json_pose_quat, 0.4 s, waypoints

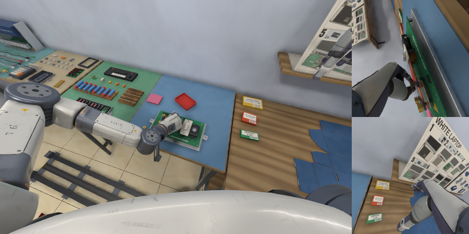R 410 -448 367, 0 0 -100, 62 -79 0, 96, tips 15 -12 123, 21 106 124, 4 106 125, -13 107 122, -28 104 102. L 493 -15 55, 86 9 -50, -10 100 0, 0, tips 15 -39 123, 16 -62 124, 7 -44 65, -10 -41 57, -21 -41 52. Base. Head -5 54. Camera 123 -4 574, 59 -5 -81, -9 -100 0
{"right": {"position": [0.410, -0.448, 0.367], "rotation": [0.000, 0.945, 0.327, 0.000], "gripper": 0.096, "thumb": [0.015, -0.012, 0.123], "index": [0.021, 0.106, 0.124], "middle": [0.004, 0.106, 0.125], "ring": [-0.013, 0.107, 0.122], "little": [-0.028, 0.104, 0.102]}, "left": {"position": [0.493, -0.015, 0.055], "rotation": [0.499, -0.042, 0.865, 0.026], "gripper": 0.000, "thumb": [0.015, -0.039, 0.123], "index": [0.016, -0.062, 0.124], "middle": [0.007, -0.044, 0.065], "ring": [-0.010, -0.041, 0.057], "little": [-0.021, -0.041, 0.052]}, "base": [0.000, 0.000, 0.000], "head": [-0.088, 0.941]}

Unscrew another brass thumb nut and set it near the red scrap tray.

{"right": {"position": [0.410, -0.450, 0.366], "rotation": [-0.001, 0.945, 0.327, 0.001]}, "left": {"position": [0.492, -0.020, 0.056], "rotation": [0.484, -0.240, 0.830, 0.138], "thumb": [0.023, -0.084, 0.091], "index": [0.027, -0.011, 0.088], "middle": [0.007, -0.045, 0.063], "little": [-0.021, -0.041, 0.051]}}
